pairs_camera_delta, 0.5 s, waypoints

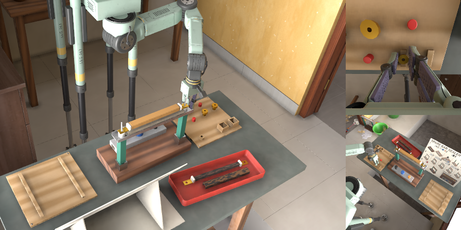R 71 -33 1752, -9 74 67, -81 33 -48, 21. Base. Camera 1166, 10 -74 -67

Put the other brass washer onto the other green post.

position x=-77 y=-48 z=-168 rotation rx=-2.4 ry=+22.3 rz=+20.5 grip=-5 | base forward=+0 left=+0 turn_left=+0.0
